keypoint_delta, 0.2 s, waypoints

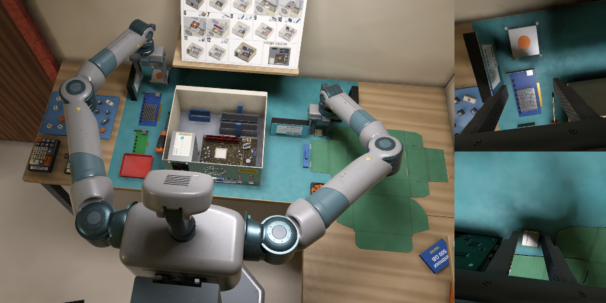R 357 1538 871, -1 100 0, 99 1 -10, 45. L -317 1410 1057, 0 100 0, 100 0 -10, 85. Base. Camera 2401, -1 89 45, 100 1 0

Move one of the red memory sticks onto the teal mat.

R500465500500499502499499499 B500500500
